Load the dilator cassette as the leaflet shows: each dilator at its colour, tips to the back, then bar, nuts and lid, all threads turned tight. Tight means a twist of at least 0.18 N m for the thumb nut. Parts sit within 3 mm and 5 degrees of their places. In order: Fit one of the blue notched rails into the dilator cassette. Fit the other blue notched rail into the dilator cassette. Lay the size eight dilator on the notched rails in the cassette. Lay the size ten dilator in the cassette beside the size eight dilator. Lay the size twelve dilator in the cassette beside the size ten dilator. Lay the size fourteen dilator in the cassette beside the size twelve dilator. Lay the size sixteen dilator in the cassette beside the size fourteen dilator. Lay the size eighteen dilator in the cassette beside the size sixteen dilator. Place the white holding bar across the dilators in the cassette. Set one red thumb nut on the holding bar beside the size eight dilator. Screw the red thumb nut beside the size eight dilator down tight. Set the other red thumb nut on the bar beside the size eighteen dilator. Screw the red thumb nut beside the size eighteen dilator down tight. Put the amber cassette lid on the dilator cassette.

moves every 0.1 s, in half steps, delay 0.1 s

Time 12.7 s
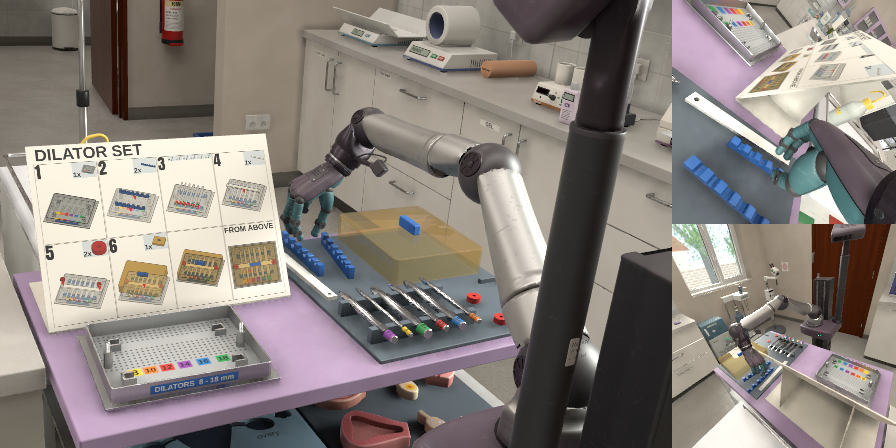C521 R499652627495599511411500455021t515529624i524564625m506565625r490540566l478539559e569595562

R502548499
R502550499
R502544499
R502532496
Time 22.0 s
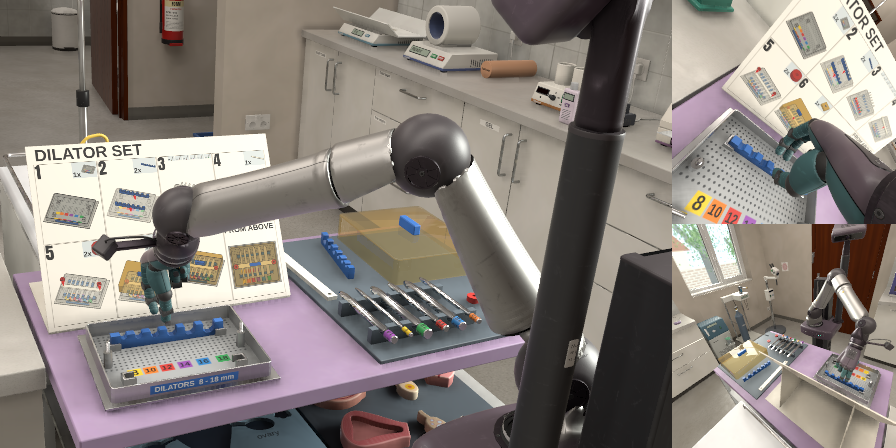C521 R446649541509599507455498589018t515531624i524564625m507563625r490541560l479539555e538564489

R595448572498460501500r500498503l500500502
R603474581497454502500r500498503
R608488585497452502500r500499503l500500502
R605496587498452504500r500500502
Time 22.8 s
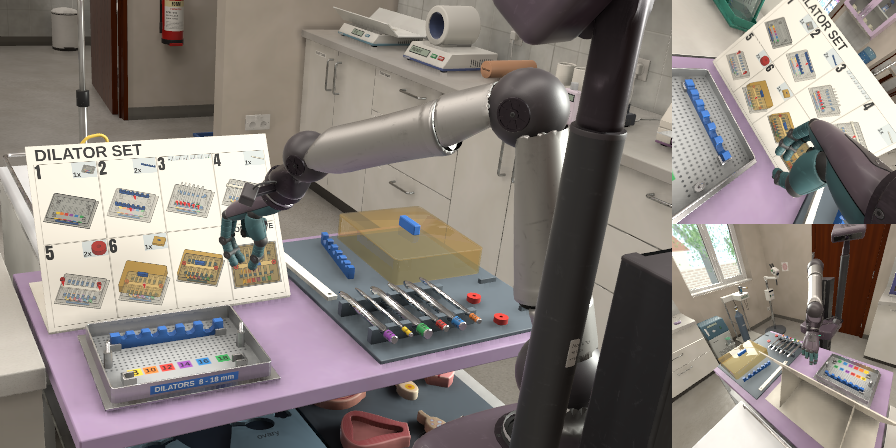C521 R478640568503600506416500555018t515531624i524563625m507563625r490540566l479539559e567554505

R588498605498452501500
R585496609497452502500
R583496613497450502500
R578496616497450502500
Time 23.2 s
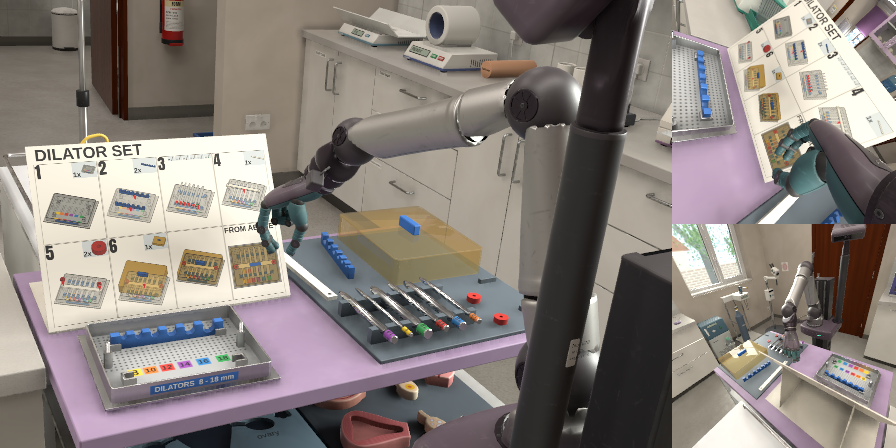C521 R490640584502600505405500533018t515531624i524563625m507563625r490540566l479539559e573556515

R574498617496450501500
R570500619496452501500
R568504618497452499500
R565510615497454499500
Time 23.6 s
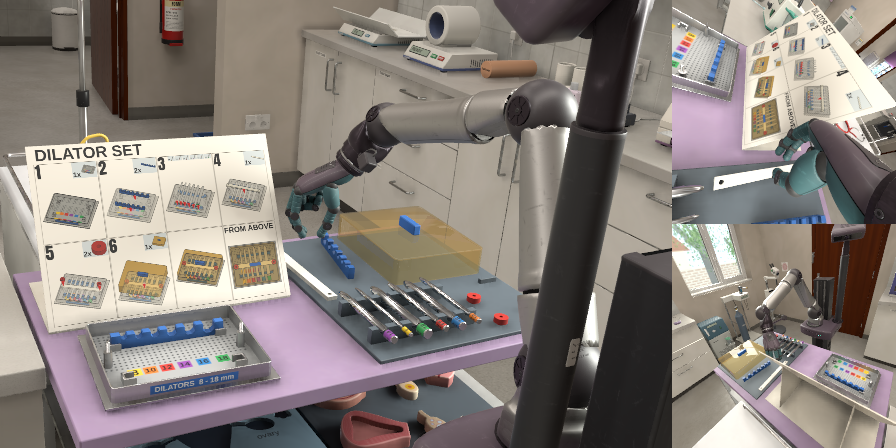C521 R504640606499600502400499500018t515531624i524563625m507563625r490540566l479539559e578568539

R560520607496458498500
R552530590496464498500
R538544566499474498500
R526548540500482500500
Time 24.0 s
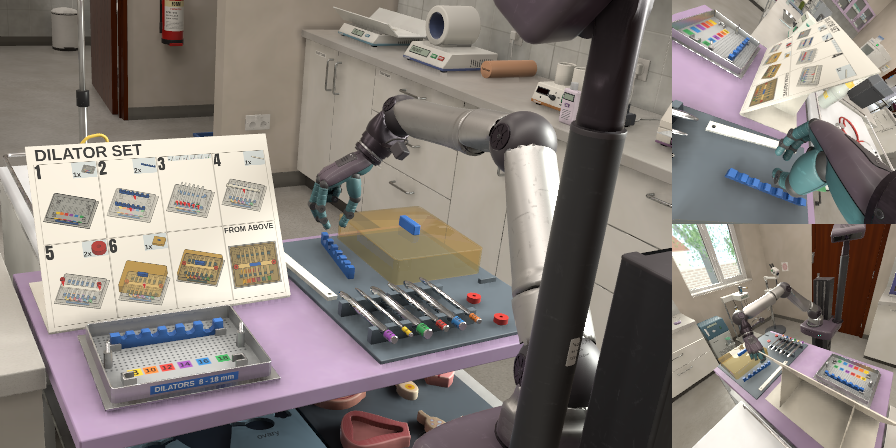C521 R514644624500600500403500476018t515531624i524563625m507563625r490540566l479539559e577585556

R514542517
R506530506
hold
hold
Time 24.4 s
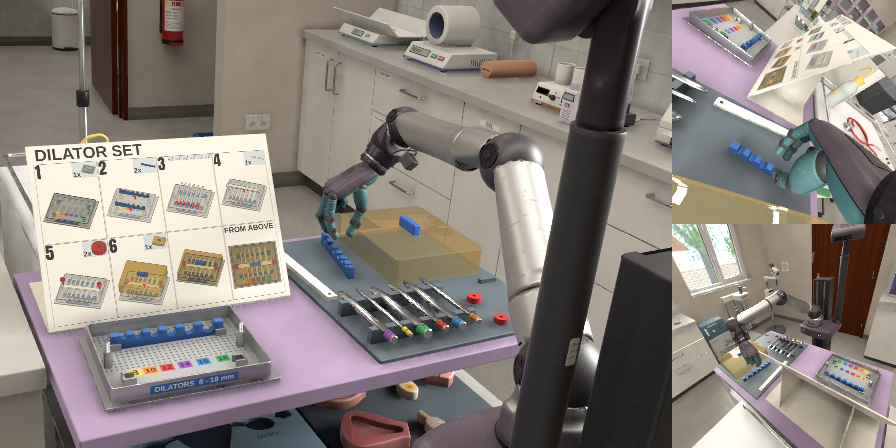C521 R516650628500600500405499470018t515531624i524563625m507563625r490540566l479539559e576589559

R500500500
hold
hold
R501516497t500498501i500502500m500502500
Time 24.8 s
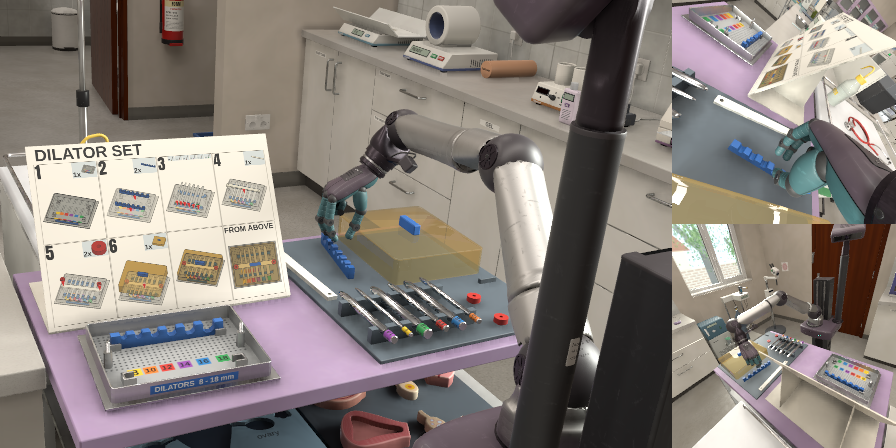C521 R516651628500600500404500470018t515531624i524563625m507563625r490540566l479539559e576590560

R501534497
R501548497
R500550500
R502542499
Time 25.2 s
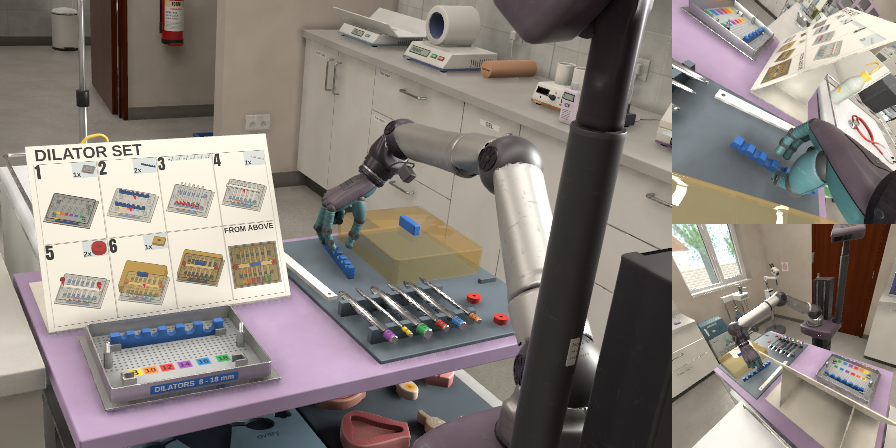C521 R516657628500600500404500470021t514529625i524565625m507565625r490540566l479539559e577591560

R502532499502498499500
R501518497
hold
R501500497500500500500
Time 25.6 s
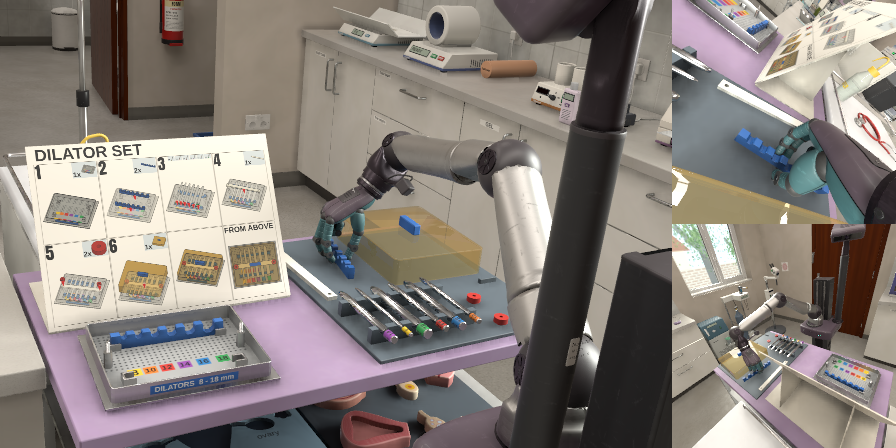C521 R516663628500600500405500470022t514529625i524565625m507565625r490540566l479539559e577592562

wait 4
R499500496
hold
hold
hold
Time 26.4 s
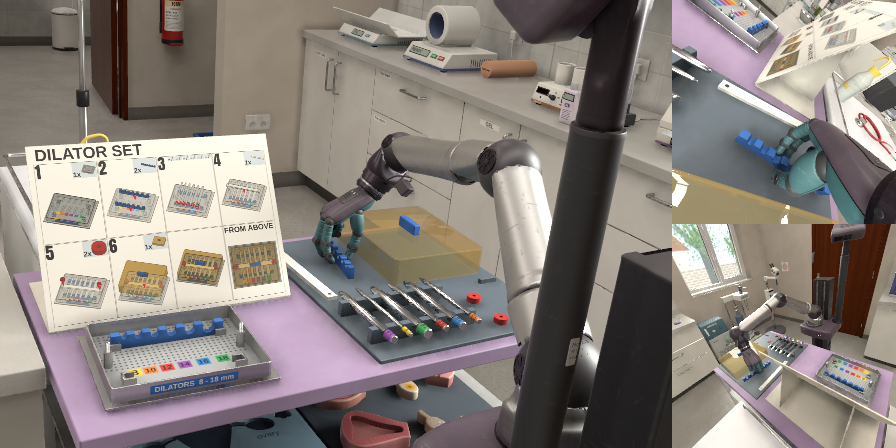C521 R516663628500600500405500470022t514529625i524565625m507565625r490540566l479539559e577592561

hold
Rt501507500i500495500m500495500
hold
Rt500507500i500494500m500495500
Rt500506500i500494500m499495500
Rt500501500i500494500m500495500
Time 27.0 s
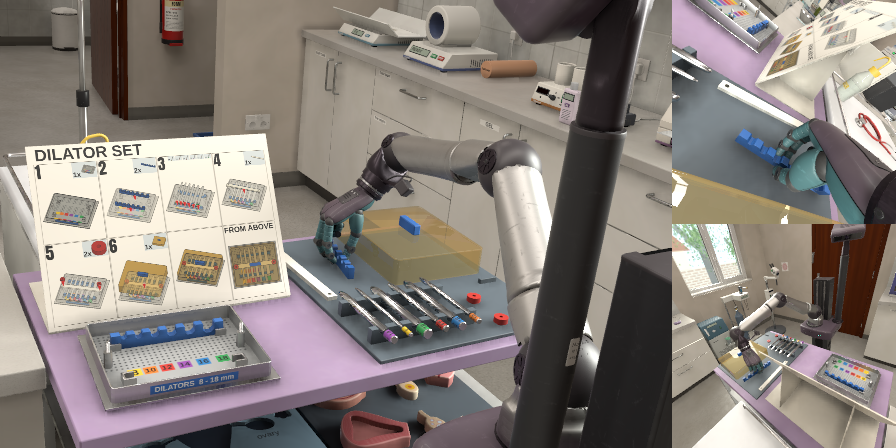C521 R516663628500600500405500470010t515535625i524560626m507560625r490540566l479539559e577592561

Rt500504498i499498499m500499499
Rt501510496i498496498m500497498r500500499l500500499
R502498499t501516494i498495497m499496497r500500497l500500497
R502488499t502516494i499493497m499494497l501500497
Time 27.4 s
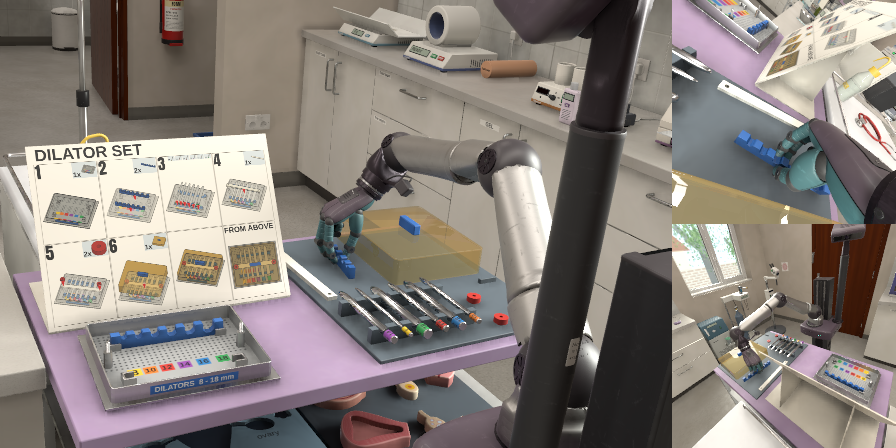C521 R516663628500600500405500470008t515536624i524559626m507559625r490540566l479539559e577592561

R501470497t502515495r500500497
R497446492500502500500m500493497r500500497l501501498
R494424480500506500500l500500498
R484420458500514500500r500500497l500500498
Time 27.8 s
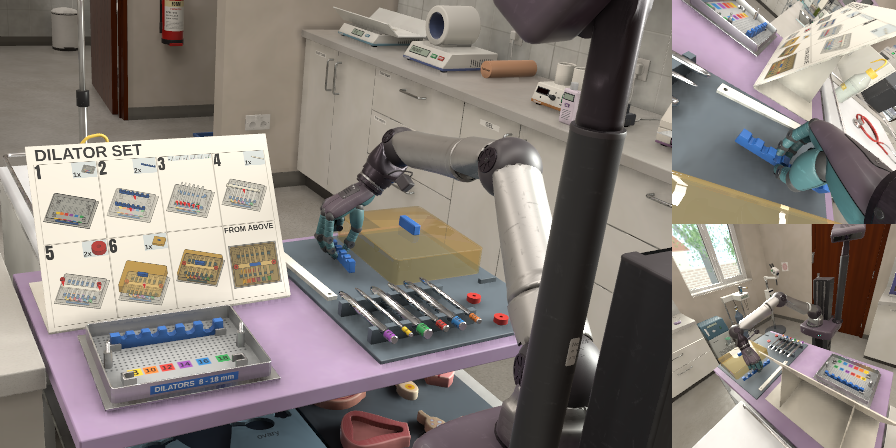C521 R515657628500600500405500470007t515537624i524559625m506559625r490540562l479540556e577589559

R474432424500526500500r500500497l500500498
R463456395500534500500
R459476379500540500500r500501497l500501498
R457490375500542500500
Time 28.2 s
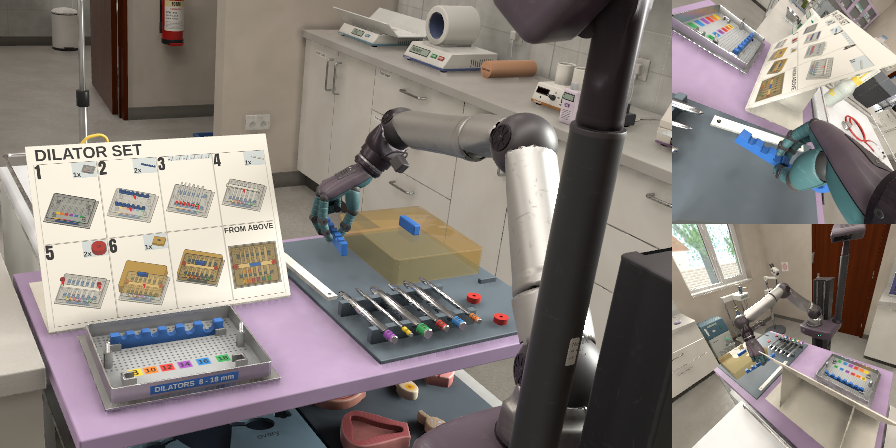C521 R511647615500600500401500485007t515537624i524559625m507559625r490540559l479540553e579572545

R457496375500544500500
R454500375500544500500r500501499l500501499
R454500375500542500500
R451500377500542500500
